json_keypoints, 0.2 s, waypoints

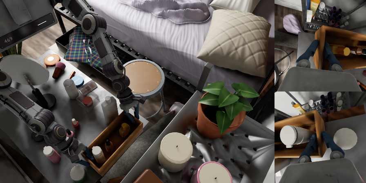R 638 -139 792, 62 20 -76, 18 -98 -11, 7. L 628 125 792, 59 -14 -79, -2 -99 16, 8. Base. Camera 962 -173 1652, -41 39 -82, 70 72 -1
{"right": {"points": [563.4, -163.6, 883.5, 635.3, -126.1, 793.9, 640.2, -152.9, 790.9]}, "left": {"points": [556.7, 142.3, 886.5, 627.6, 111.4, 793.7, 628.3, 138.7, 789.3]}, "base": [0.0, 0.0, 0.000]}

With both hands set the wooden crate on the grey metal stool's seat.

{"right": {"points": [563.3, -163.6, 898.4, 635.9, -129.7, 808.5, 639.5, -149.3, 806.3]}, "left": {"points": [557.4, 142.0, 901.4, 628.5, 114.6, 808.1, 629.0, 134.4, 804.9]}, "base": [-0.1, 0.2, 0.000]}
